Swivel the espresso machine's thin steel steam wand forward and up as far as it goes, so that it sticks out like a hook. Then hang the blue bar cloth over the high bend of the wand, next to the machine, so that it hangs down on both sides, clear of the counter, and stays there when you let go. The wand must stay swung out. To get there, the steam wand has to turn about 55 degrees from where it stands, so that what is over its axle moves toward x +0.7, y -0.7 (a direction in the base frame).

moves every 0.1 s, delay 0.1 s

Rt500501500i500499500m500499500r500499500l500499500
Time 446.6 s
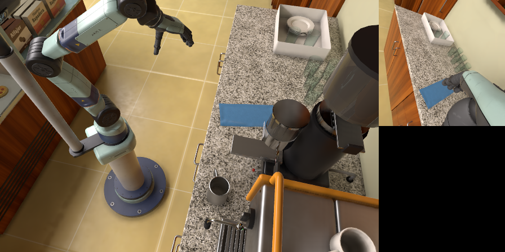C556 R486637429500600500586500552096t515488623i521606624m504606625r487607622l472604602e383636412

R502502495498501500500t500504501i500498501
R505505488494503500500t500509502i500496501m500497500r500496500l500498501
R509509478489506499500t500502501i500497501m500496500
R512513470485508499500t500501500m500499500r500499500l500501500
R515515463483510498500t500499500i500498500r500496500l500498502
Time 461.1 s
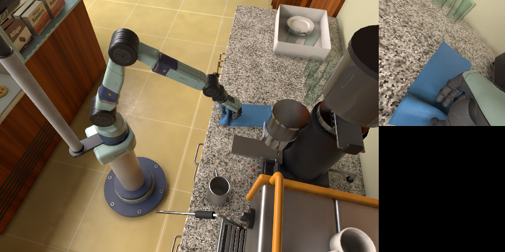C556 R553744437500600500600500497024t514523625i521563626m504562625r487559622l472562609e443643434

Rt501507500i500494500m500495500r500494500l500495500
Rt500507500i500494500m500495500r500494500l500495500
Rt500507500i500494500m500495500r500494500l500495500
Rt500508500i500493500m500495500r500494500l500495500
Rt500508499i500493499m500495500l500495500
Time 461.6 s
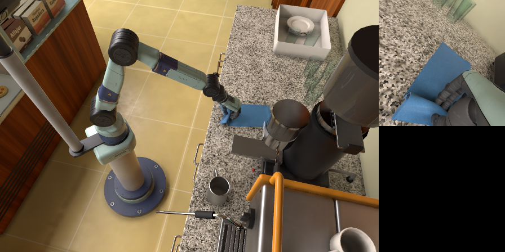C556 R553744437500600500600500497009t515530625i521555626m504555625r487550622l472554609e443643434

Rt500509499i500493498m500494500l500496500
R499495500t501504499m500494500
R499483500t501512497i499495498m501498499
R499468500t502523492i498489496m501496497
R500456500t504533486i498484493m501493495
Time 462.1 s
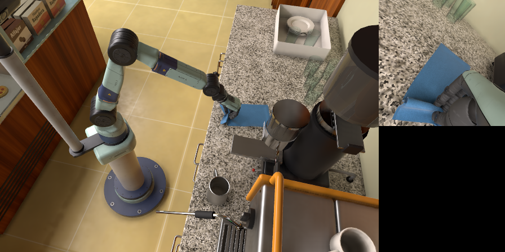C556 R552742437499600500600501497001t515533625i521549625m504549626r487547622l472549609e442643434

R499449499500501499500t504533485i498482492
R499447498499502499500
R497445496498504498500t504533485
R496443494498505497500t504533485m501492496
R493441490497507496500
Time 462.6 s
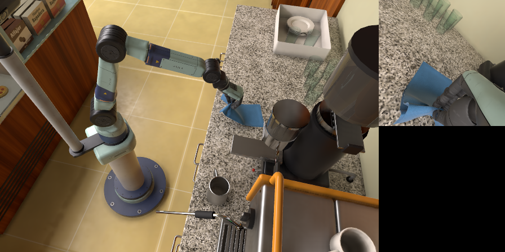C556 R552718436501600499600498494000t515536625i522549625m504549625r487547622l472549609e431638434

R491440488496509496500
R489439486494511495500
R489438485494512494500
R489438484494512494500
R489438484494512494500
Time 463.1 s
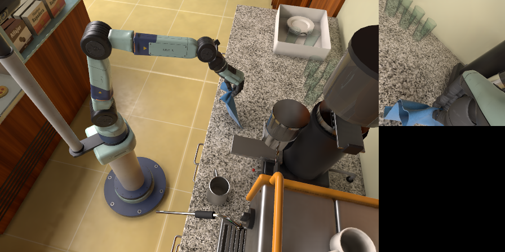C556 R548690430509599491597489479000t515536625i522549625m505549625r487547622l472549609e419635433

R489440485494512494500
R489442486495511494500
R491450487495510495500
R492459489496508496500
R496474494497505498500
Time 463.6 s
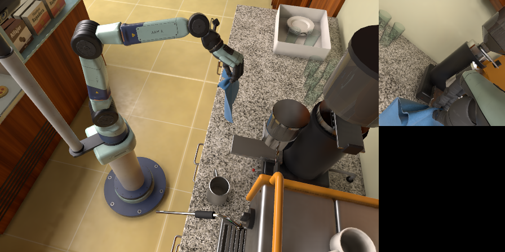C556 R543665422515597481591478464000t515536625i522549625m505549625r487547622l472549609e414634433

R498487497
hold
R500500500
hold
hold
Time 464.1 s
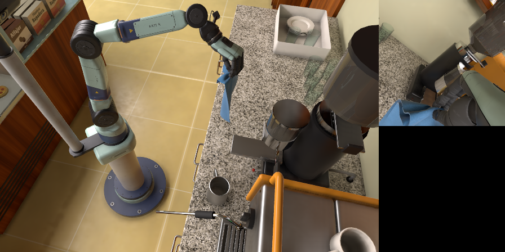C556 R542660421516596479589477462000t515536625i522549625m505549625r487547622l472549609e414634433

R497498490499503498500
R494495477497507496500
R490491461495511494500
R488489452494514493500
R485487444493515492500
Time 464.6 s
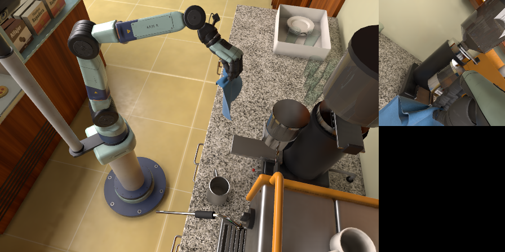C556 R540658412518595473584471455000t515536625i522549625m505549625r487547622l472549609e411634431

R485487441492516492500
R485487439492517492500
R486489439492517492500
R487490438492517491500
R488491437492517491500
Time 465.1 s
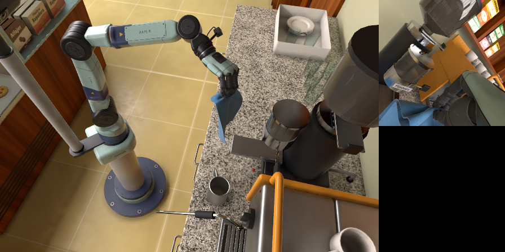C556 R534652387521589459568457441000t514536625i522549625m505549625r487547622l472549609e408634430

R489493438491517491500
R489495437491517491500
R489496437491517491500
R490496436492517491500
R491496437492517492500
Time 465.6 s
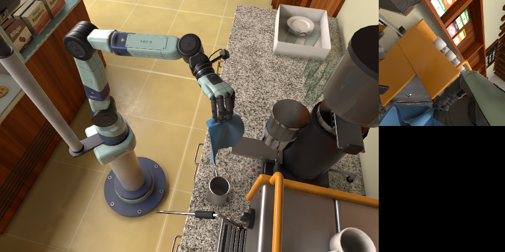C556 R529649355520579441541439432000t514537625i522549625m505549625r487547622l472549609e414634431

R491497437492517492500e532506498
R491497438492516492500
R491498439493515492500
R491498443494511494500
R492498447496508496500
